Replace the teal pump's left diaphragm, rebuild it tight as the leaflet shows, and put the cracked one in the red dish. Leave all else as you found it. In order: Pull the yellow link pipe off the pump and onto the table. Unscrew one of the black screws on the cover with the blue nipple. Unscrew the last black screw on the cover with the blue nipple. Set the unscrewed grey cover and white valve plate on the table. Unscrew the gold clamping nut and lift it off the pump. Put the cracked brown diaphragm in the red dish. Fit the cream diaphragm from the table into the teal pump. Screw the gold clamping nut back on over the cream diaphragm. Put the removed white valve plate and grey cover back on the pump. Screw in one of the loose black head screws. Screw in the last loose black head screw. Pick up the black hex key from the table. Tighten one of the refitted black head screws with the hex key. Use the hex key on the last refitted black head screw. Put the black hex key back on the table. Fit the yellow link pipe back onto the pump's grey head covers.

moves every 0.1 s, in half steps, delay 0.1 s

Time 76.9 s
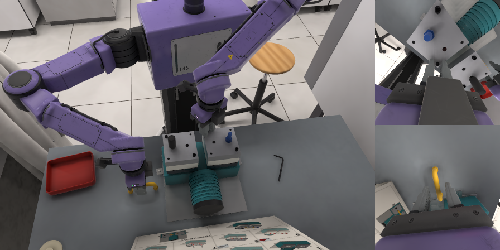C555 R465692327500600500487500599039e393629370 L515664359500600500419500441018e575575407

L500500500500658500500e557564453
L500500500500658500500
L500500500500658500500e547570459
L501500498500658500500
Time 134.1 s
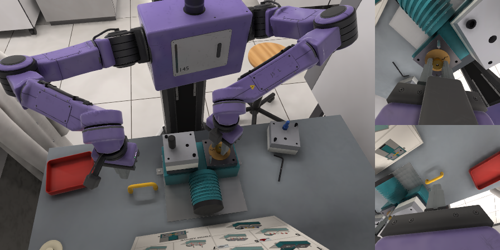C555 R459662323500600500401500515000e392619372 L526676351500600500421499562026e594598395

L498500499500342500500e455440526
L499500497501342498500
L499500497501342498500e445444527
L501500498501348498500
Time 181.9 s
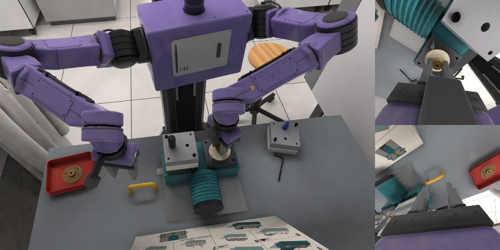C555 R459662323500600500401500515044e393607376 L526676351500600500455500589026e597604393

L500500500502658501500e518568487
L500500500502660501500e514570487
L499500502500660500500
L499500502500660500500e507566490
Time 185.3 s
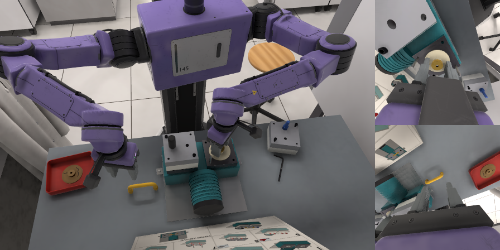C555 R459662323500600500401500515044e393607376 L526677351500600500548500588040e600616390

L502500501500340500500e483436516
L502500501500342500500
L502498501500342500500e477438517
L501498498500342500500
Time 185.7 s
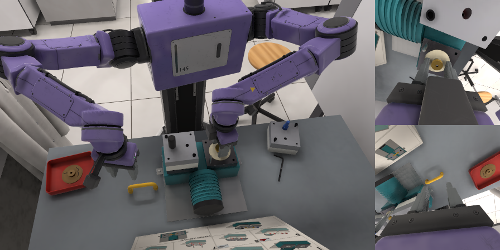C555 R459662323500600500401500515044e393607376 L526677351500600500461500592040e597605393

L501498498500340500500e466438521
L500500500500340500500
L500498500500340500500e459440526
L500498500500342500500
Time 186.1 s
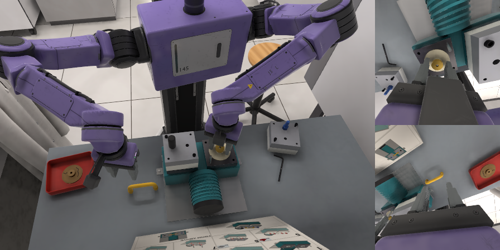C555 R459662323500600500401500515044e393607376 L526677351500600500404500527040e591594396

L500498500500342500500e449442527
L501500498500342500500
L500500500499342502500e440446531
L503500499500350500500
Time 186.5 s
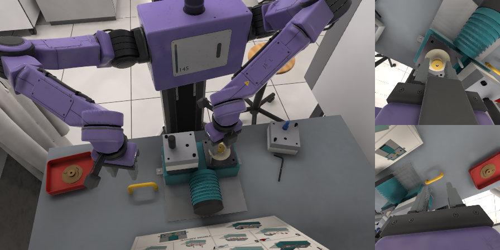C555 R459662323500600500401500515044e394607376 L526677351500600501419500442040e583584400

L502498501500390500500
L501498498500438500460
hold
hold
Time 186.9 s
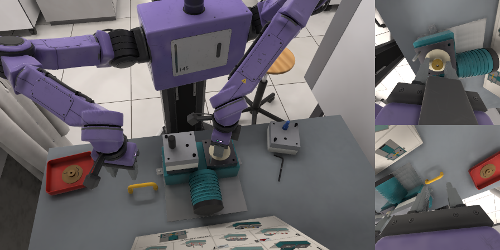C555 R459662323500600500401500515044e394607376 L526677351500600500474500404031e574578404

hold
hold
hold
L502500501498550499500e529516488
L502500501498600499500
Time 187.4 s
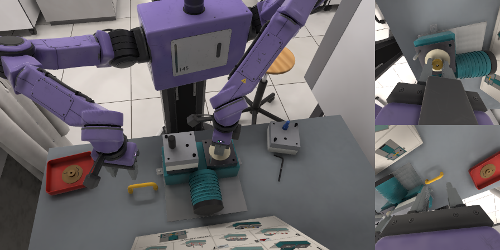C555 R459662323500600500401500515044e393607376 L526677351500600501476500403026e573578405

L502500501500640500500e566546470
L500500500499654502500
L500500500501658503500e564560469
L500500500502658501500e559564470
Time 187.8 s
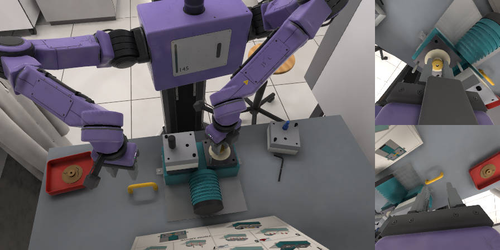C555 R459662323500600500401500515044e393607376 L526677351500600500416500445026e582583401

L500500500500658500500
L500500500499658502500e551568473
L500500500499658502500
L500500500499658502500e542570477
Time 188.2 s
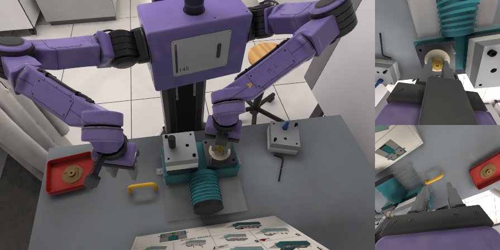C555 R459662323500600500401500515044e393607376 L526677351500600500405500531026e591593396

L500500500502660501500
L500500500502660501500e531574480
L500500500502660501500
L500500500502658501500e522570484
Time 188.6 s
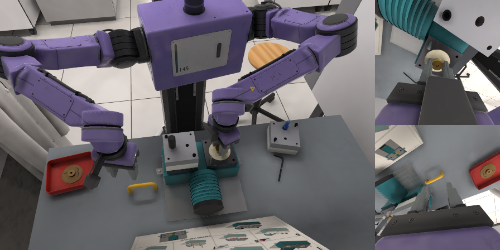C555 R459662323500600500401500515044e393607376 L526677351500600500465500594026e597604393

L500500500502658501500
L500500500500658500500e514570487
L500500500500660500500
L500500500500660500500e507568490
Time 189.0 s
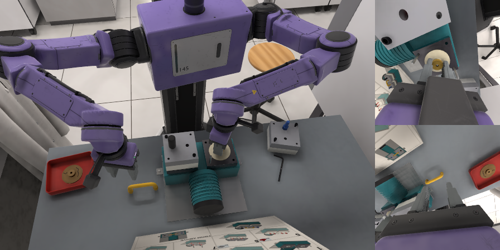C555 R459662323500600500401500515044e393607376 L526677351500600500551500586026e600615390

L500500500500660500500
L500500500500658500500e501564494
L500500500502658501500e499568493
L500500500500658500500
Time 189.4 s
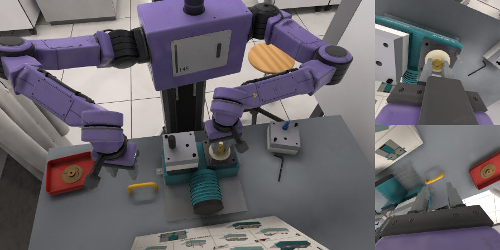C555 R459662323500600500401500515044e393607376 L526677351500600500599500513026e601625389

L500500500500660500500e495564497
L500500500499652502500
L500500500499610502500e496546500
L500500500499560502513
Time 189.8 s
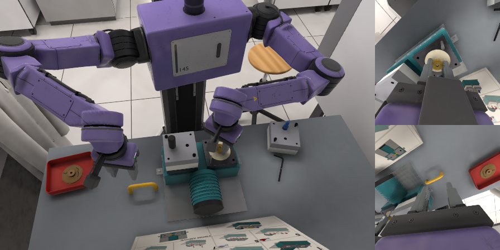C555 R459662323500600500401500515044e393607376 L526677351500600500574500433026e600636388

hold
L500500500500506500500
hold
hold
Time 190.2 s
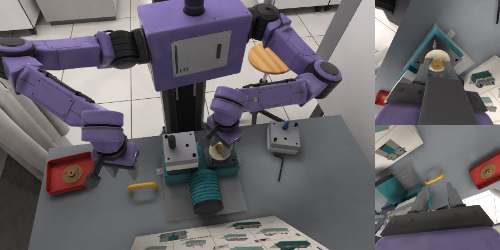C555 R459662323500600500401500515044e394608376 L526677351500600500561500421039e599639388

hold
L501500503502450501500e502486501
L501500503502400501500
L502500501500362500500e509448500
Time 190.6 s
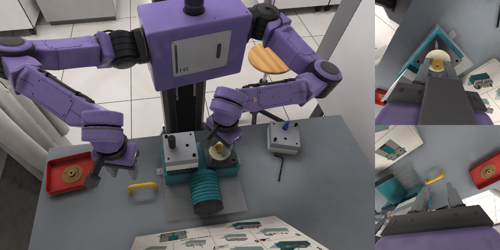C555 R459662323500600500401500515044e394607376 L526677351500600500571500429039e599638388

L500500500500348500500
L500498500500342500500e504436505
L500498500500340500500
L500498500500340500500e499438506
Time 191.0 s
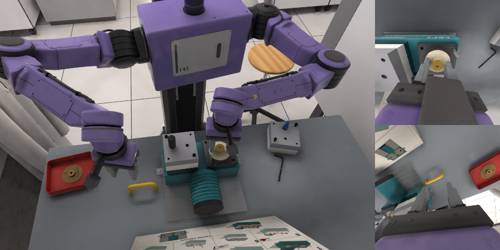C555 R459662323500600500401500515044e393607376 L526677351500600500600500506039e601629389

L501498498500342500500
L500498500500342500500e494438508
L500500500500342500500
L500500500500340500500e489436512
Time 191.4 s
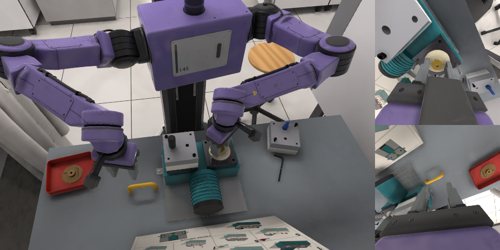C555 R459662323500600500401500515044e394607376 L526677351500600500558500582039e600618390

L500500500500340500500e486438513
L502498501500340500500
L502498501500342500500e478436516
L502498501500342500500
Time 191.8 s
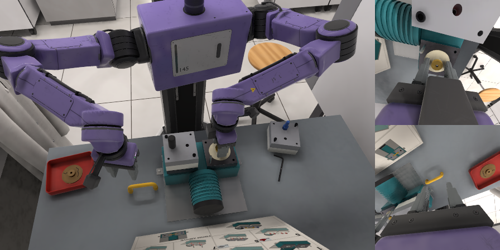C555 R459662323500600500401500515044e394607376 L526677351500600500472500596039e598608392

L500500500500342500500e470438518
L500500500502340501500
L500500500502340501500e464440521
L501498498500340500500
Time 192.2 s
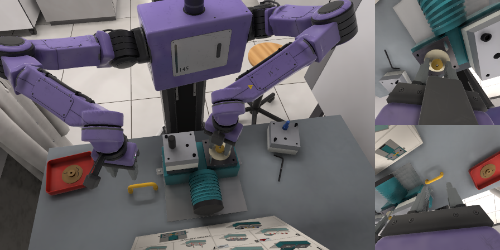C555 R459662323500600500401500515044e394607376 L526677352500600500407500538039e593597395

L500498500500342500500e455440526
L501498498500342500500
L500498500500342500500e445446530
L501498498500342500500
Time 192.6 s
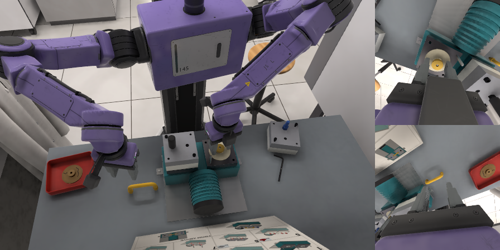C555 R459662323500600500401500515044e394607376 L526677351500600501413500451039e585587399

L500498500500348500500e438454531
L501500498498390499500
L500500500498438499460
hold
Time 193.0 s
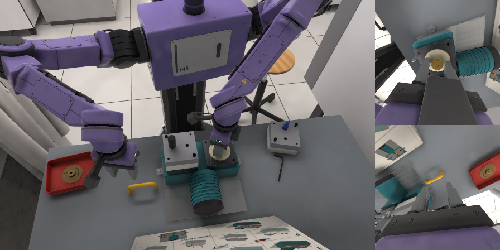C555 R459662323500600500401500515044e394607376 L526677351500600500471500404039e576579404

hold
hold
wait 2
L502500501500550500500
L502500501500600500500e550532479
